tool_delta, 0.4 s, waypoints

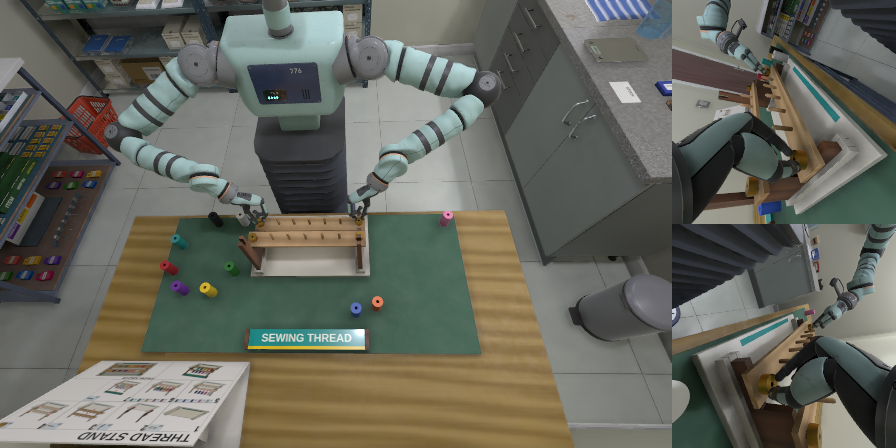R -279 812 461, 12 90 -41, 98 -4 19, 2, tips 10 27 105, 13 48 105, 6 37 63. L 29 810 462, 3 90 -43, 98 5 17, 2, tips 12 -29 105, 13 -50 105, 5 -36 63. Base. Camera 913, -5 88 48, 100 5 0

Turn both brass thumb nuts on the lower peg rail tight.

R501501503520499543498t504509497i501494498m500500498 L498502507519503543499t501500500i500501501m500500500 B500500500
